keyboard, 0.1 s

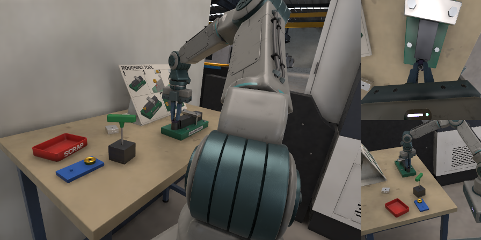R -2 253 776, -1 100 1, 93 1 -36, 12. Base. Camera 338, 2 32 95, 100 -8 0

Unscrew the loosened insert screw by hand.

> e8 z15
